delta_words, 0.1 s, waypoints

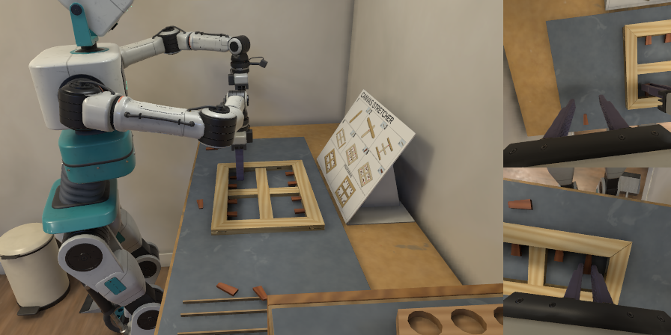R -56 589 1125, -1 100 0, -4 0 100, 19. L -48 460 1358, 0 100 0, 7 0 -100, 58. Base. Camera 613, -1 45 89, 100 3 0

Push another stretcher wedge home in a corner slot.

R right 2 up 2 tipaway 0 close 1 L right 1 away 1 B499500500
